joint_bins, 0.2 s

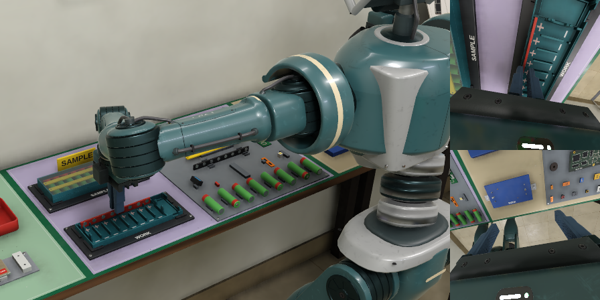R joints -10 112 21 131 -68 83 -134, 312 -314 241, 0 0 -100, 0 -100 0, 110. L joints 73 83 -94 107 -98 71 -65, 367 431 35, 0 -1 -100, -100 0 0, 9. Torso joints 390. Base. Camera -739 1025 934, 67 -54 -52, -60 -80 5

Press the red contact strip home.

127 129 128 128 128 128 128 255 126 128 127 128 127 125 128 23 128 128 128 128
